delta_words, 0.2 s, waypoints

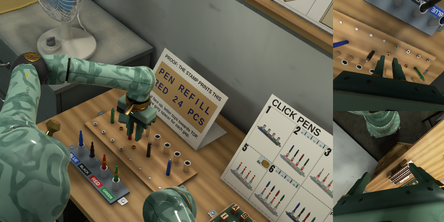R 79 915 511, 0 100 0, -21 0 98, 110. L 14 1081 1053, -2 100 0, -79 -1 61, 22. Base. Camera 1159, 7 68 73, 99 -10 0

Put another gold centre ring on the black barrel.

R right 0 L right 3 down 27 away 4 ccw 9 B500500500
